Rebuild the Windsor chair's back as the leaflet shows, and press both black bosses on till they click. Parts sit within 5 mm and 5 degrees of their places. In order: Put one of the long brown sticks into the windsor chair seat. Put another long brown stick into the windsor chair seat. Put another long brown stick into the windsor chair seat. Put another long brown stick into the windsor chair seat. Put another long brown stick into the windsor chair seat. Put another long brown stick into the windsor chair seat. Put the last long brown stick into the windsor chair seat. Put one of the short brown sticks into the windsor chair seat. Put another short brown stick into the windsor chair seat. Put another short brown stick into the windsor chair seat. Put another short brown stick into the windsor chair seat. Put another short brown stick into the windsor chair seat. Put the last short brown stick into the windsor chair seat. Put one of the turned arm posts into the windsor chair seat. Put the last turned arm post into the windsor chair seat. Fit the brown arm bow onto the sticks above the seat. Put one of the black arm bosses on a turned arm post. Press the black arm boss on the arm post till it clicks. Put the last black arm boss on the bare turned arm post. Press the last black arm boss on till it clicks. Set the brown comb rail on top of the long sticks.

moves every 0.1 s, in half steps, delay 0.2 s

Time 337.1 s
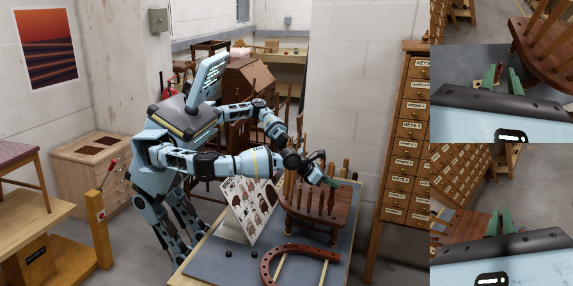C522 R614666535585553500500501400008e490643536 L620707642559554440429500430026e561652742

R511508509500500500500
R502500501
hold
hold
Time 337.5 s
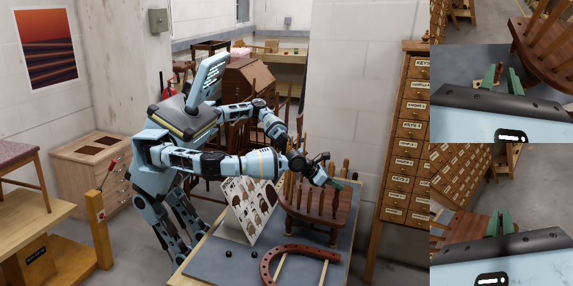C522 R619669538585553500499501400008e496645542 L620707642559554440429500430026e561652742

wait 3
R502502501
R504506500497500501500
R504510500
R502510501
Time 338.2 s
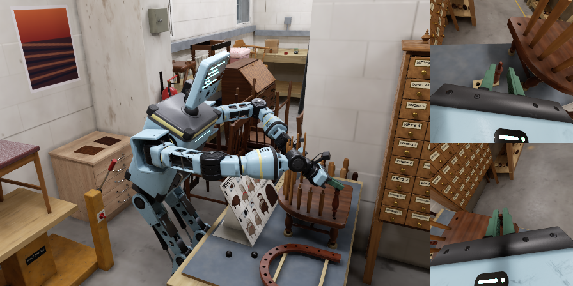C522 R619670538585553500500500400008e496645543 L620707642559554440429500430026e561652742

R500510500
R501510498
R501510498
R500510500
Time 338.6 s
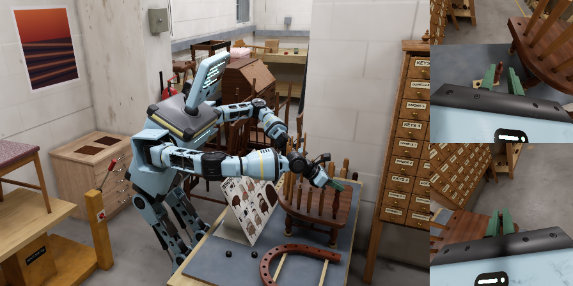C522 R620672539584554499500500400008e497647543 L620707642559554440429500430026e561652742

R500510500
R500510500
R500510500500498500500
R498512499
